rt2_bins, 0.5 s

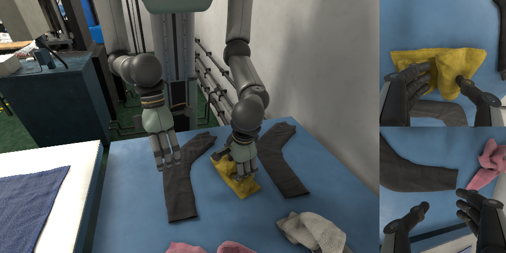R 525 -127 981, 37 6 -93, 92 14 37, 50, tips 0 -35 145, 23 32 146, 0 33 147, -23 33 146. L 516 97 880, -16 7 -98, -97 -20 14, 46, tips 0 33 145, 23 -31 147, 0 -31 147, -23 -31 147. Base. Camera 898 -130 1378, -77 15 -62, 21 98 -2

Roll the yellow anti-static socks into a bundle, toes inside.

0 128 128 128 128 128 128 154 128 128 128 128 128 128 128 128 128 128 128 128 134 129 128 123 116 128 164 128 128 128 128 128 128 128 128 128 128 128 128 128 128 128
